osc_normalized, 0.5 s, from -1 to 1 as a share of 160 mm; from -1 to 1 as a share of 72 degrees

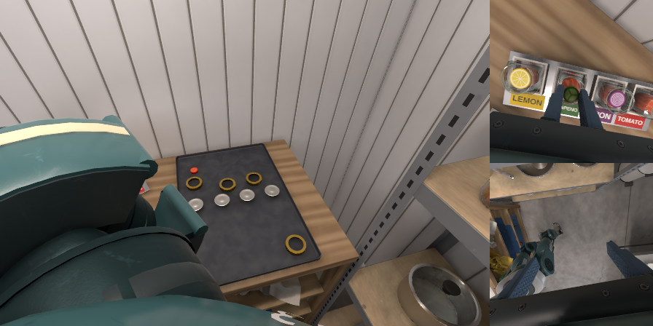R 113 -427 437, 0 0 -100, -34 -94 0, 110. L -60 809 113, 1 26 -97, 100 -6 -1, 24. Base. Head 50 42. Camera 83 64 634, 48 57 -67, 77 -64 0

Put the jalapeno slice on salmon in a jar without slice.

[0.000, 0.000, 0.000, 0.000, 0.000, 0.000, -1.00, 0.001, -0.001, -0.049, 0.000, 0.000, 0.000, 0.18, 0.000, 0.000, 0.000, 0.000, 0.000]
